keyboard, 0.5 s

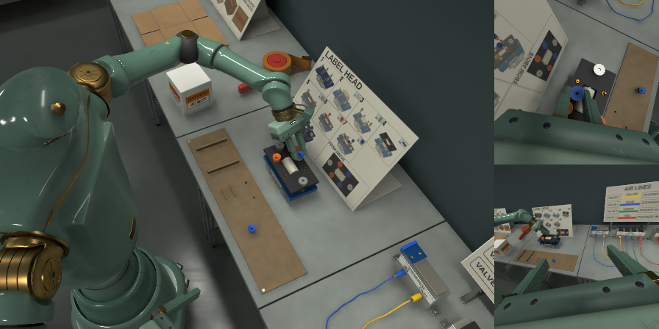R -52 738 211, 66 41 63, 71 -6 -71, 110. L 151 1018 771, 34 83 -43, -79 0 -62, 22. Base. Camera 2000, 0 81 58, 100 0 0

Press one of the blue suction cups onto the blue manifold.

L> d17 f7 s21 x22
